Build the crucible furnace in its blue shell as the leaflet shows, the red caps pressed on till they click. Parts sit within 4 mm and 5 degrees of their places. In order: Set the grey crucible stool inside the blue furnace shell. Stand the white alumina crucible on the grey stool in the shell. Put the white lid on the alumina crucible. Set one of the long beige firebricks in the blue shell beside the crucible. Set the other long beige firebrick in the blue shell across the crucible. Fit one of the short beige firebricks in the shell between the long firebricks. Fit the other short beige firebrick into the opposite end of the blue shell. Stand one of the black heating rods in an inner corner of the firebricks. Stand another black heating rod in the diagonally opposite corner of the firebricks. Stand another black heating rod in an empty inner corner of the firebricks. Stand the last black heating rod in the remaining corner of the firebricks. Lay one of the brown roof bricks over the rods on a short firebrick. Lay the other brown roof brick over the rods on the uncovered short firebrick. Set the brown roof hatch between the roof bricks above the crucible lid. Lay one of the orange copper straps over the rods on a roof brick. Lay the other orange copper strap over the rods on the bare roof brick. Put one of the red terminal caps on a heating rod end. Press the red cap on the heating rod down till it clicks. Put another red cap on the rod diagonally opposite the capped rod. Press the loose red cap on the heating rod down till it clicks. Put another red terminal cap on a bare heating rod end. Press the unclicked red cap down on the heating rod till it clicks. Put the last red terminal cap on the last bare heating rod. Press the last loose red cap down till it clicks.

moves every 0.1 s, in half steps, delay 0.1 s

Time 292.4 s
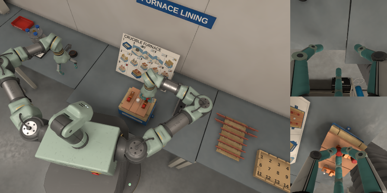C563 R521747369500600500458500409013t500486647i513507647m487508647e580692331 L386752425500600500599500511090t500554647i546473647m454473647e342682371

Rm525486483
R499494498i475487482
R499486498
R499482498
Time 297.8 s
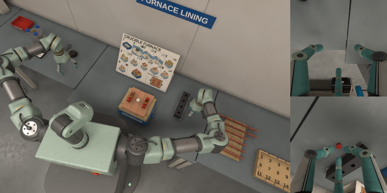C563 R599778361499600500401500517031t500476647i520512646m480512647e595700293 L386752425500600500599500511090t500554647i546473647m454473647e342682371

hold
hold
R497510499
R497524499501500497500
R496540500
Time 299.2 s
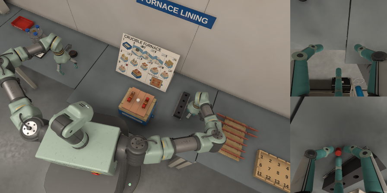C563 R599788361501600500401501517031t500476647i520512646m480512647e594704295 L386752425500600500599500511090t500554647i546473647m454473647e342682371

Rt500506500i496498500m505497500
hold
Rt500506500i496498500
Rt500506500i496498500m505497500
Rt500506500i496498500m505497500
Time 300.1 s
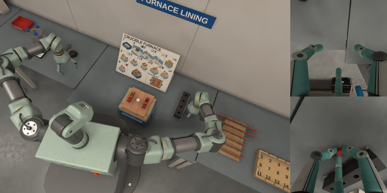C563 R599787362501600500401501517015t500486647i515509647m487508647e594704295 L386752425500600500599500511090t500554647i546473647m454473647e342682371

Rt500521487i474485482m526485481
hold
hold
R499486498t500519489
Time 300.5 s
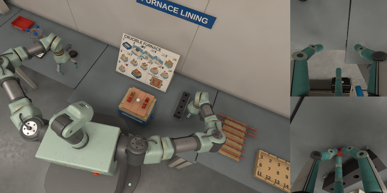C563 R599788361501600500401501517011t500489646i514508646m489507646e594704295 L387752425500600500599500511090t500554647i546473647m454473647e342682371

R499466498i474486482
R495436498500494500500
R491406500500486500500
R483380501500476500500
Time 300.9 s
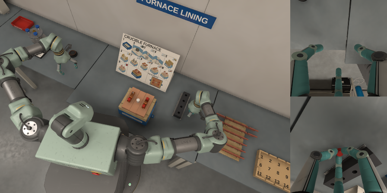C563 R599782361501600500401501516011t500489646i514508646m488507646e594703294 L387752425500600500599500511090t500554647i546473647m454473647e342682371

R472364502500470500500
R458360505500464500500
R438364510500460500500
R419378512500456500500
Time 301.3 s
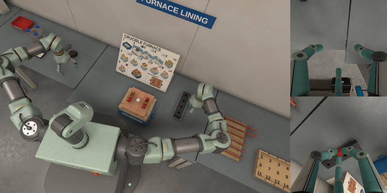C563 R594762362501600501400501499011t500489646i514508646m488507646e595697291 L386752425500600500599500511090t500554647i546473647m454473647e342682371

R399394517500454500500
R381414519498452501500e490470549
R368436521498452501500e486474564
R360456522498450501500e483478575
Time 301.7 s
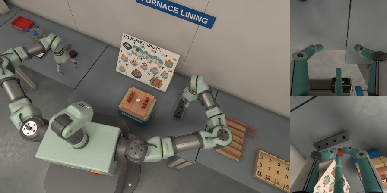C563 R579745365501600501403501474011t500489646i514508646m488507646e595692295 L386752425500600500599500511090t500554647i546473647m454473647e342682371

R356472522500450500500e476484585
R354482523500448500500
R351486522500448500500
R351488522499450503500
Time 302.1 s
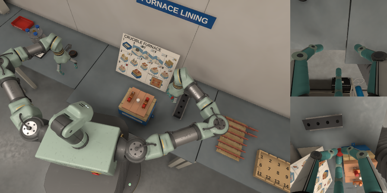C563 R556741369501600501414501449011t500489646i514508646m488507646e592688307 L386752425500600500599500511090t500554647i546473647m454473647e342682371

R352486524501450502500
R352488524501452502500
R352488524500454500500
R351490522500456500500
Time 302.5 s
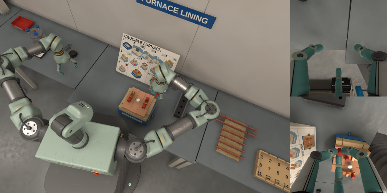C563 R532739374501600501431501427011t500489646i514508646m488507646e585687323 L386752425500600500599500511090t500554647i546473647m454473647e342682371

R354490523500460500500
R362492522501464502500
R378496518501470502500
R402500513501478502500t500518490i473487482m526486481
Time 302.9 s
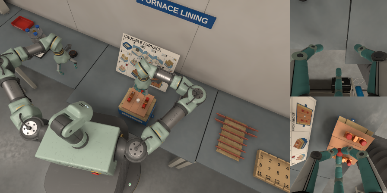C563 R509738378501600501449501414011t500489646i514508646m488507646e572686341 L386752425500600500599500511090t500554647i546473647m454473647e342682371

R426506508501484502500
R452506505501490502500
hold
hold
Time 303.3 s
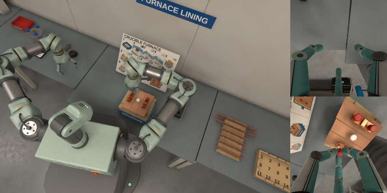C563 R497739380500600501457501410011t500489646i513509646m488507646e562686351 L386752425500600500599500511090t500554647i546473647m454473647e342682371

R499500498
hold
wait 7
R503498496
hold
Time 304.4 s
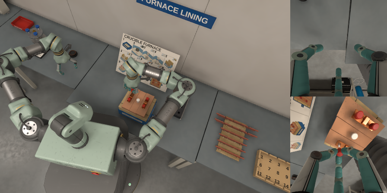C563 R497740380500600501457501410011t500489646i513509646m488507646e561686351 L386752425500600500599500511090t500554647i546473647m454473647e342682371

hold
R505508497498500501500i473486481m527487481
R506518499496500502500
R507524501
R506524499499500503500
R504520500
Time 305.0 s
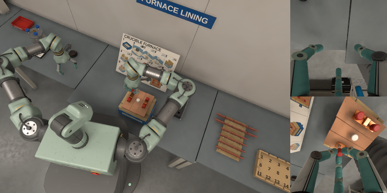C563 R497742380499600499457499410011t500489646i514509646m489507646e561688351 L386752425500600500599500511090t500554647i546473647m454473647e342682371

R503520496
R501520497
R501520497
R501514497
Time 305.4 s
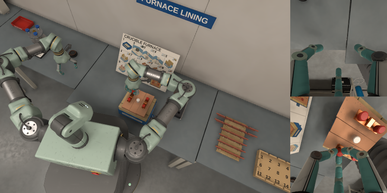C563 R498746380498600499457499410011t500489646i514509646m489507646e562691351 L386752425500600500599500511090t500554647i546473647m454473647e342682371

hold
hold
hold
Rt500513493i479489487m521490487
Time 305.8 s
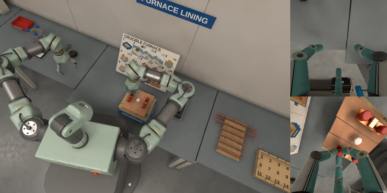C563 R498748380498600499457499410011t500489646i514509646m489507646e562692351 L386752425500600500599500511090t500554647i546473647m454473647e342682371

Rt500504498i492496496m508496496
Rt500499500i501500500m499500500
Rt500498500i502501500m498501500
Rt500497500i502502500m498502500
Rt500496500i503502500m497502500
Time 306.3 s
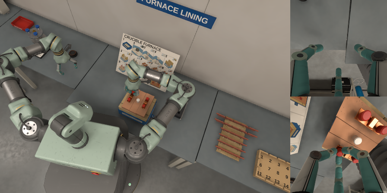C563 R498747380498600499457499410015t500487646i516509646m487508647e562692350 L386752425500600500599500511090t500554647i546473647m454473647e342682371

Rt500491500i506504500m493504500
Ri505502500m494503500
Ri502501500
hold
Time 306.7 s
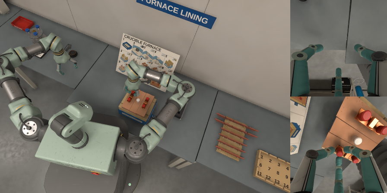C563 R498748380498600499457499410028t500479646i520512646m482511646e562692350 L386752425500600500599500511090t500554647i546473647m454473647e342682371

hold
R501490497
R501480497
R500472496499500498500
R500470491501500497500
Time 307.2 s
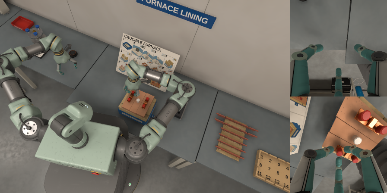C563 R498747380498600499457499410031t500477646i520512646m480512647e562691350 L386752425500600500599500511090t500554647i546473647m454473647e342682371

R500476491
hold
hold
hold
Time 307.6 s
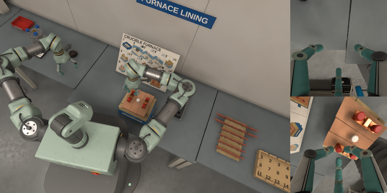C563 R498743380500600500457500409031t500477646i520512646m480512647e562689351 L386752425500600500599500511090t500554647i546473647m454473647e342682371

hold
Rt500504500i497498500m504497500
hold
Rt500504500i496498500m504497500
Rt500504500i496498500m504497500
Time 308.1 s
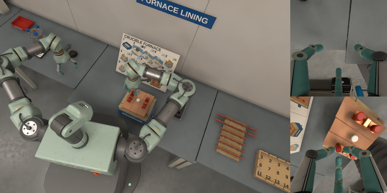C563 R498743379500600500457500410025t500480646i518511646m483510647e562688351 L386752425500600500599500511090t500554647i546473647m454473647e342682371

Rt500504500i496498500m504498500
Rt500504500i496498500m505498500
Rt500504500i496497500m505498500
Rt500504500i496497500m505497500
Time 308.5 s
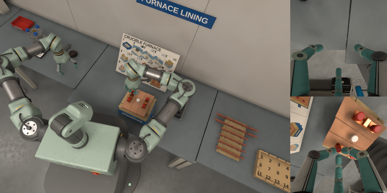C563 R498743379500600500457500410015t500485646i514508646m487508647e562688351 L386752425500600500599500511090t500554647i546473647m454473647e342682371

Rt500504500i496497500m505497500
Rt500504500i496498500m505497499
Rt500504500i496498500m505497499
Rt500504500i496498500m504497500
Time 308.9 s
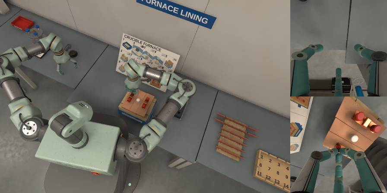C563 R498743379500600500457500410004t500490646i509505647m493504647e562688351 L386752425500600500599500511090t500554647i546473647m454473647e342682371

Rt500504500i496497500
Rt500505500i495497500
R501500497t500504498i494497497m506496496
R501502497t500505497i493496496m507496496
